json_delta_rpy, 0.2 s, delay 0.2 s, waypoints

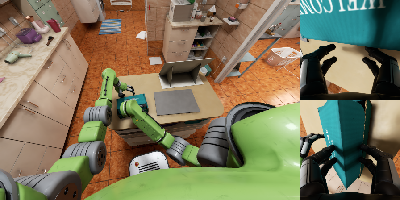R 473 23 961, 50 1 -87, -87 0 -50, 57, tips 19 -42 146, 18 30 146, -18 31 146, -18 -42 146. L 638 38 914, -1 -34 -94, 1 94 -34, 70, tips 18 43 147, 18 -43 146, -18 -42 147, -18 43 147. Base. Head -14 57. Camera 99 -18 1609, 53 -13 -84, -24 -97 0

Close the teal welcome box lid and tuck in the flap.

{"right": {"position": {"x": -5.3, "y": -0.5, "z": -31.9}, "rotation": {"roll": -0.4, "pitch": 2.2, "yaw": 0.1}, "grip": 0.33, "thumb": {"thumb_x": -0.1, "thumb_y": 13.4, "thumb_z": -0.7}, "index": {"index_x": 0.0, "index_y": -6.5, "index_z": -0.5}, "middle": {"middle_x": 0.0, "middle_y": -7.0, "middle_z": -0.6}, "ring": {"ring_x": 0.0, "ring_y": 17.0, "ring_z": -1.1}}, "left": {"position": {"x": 1.2, "y": 0.4, "z": -1.0}, "rotation": {"roll": 0.0, "pitch": -0.1, "yaw": 0.8}, "thumb": {"thumb_x": 0.0, "thumb_y": 0.1, "thumb_z": -0.5}, "index": {"index_x": 0.0, "index_y": -0.6, "index_z": 1.1}, "middle": {"middle_x": 0.0, "middle_y": -0.3, "middle_z": 0.0}, "ring": {"ring_x": 0.0, "ring_y": 0.3, "ring_z": 0.0}}, "base": {"forward": -0.1, "left": -0.3, "turn_left": 0.0}}
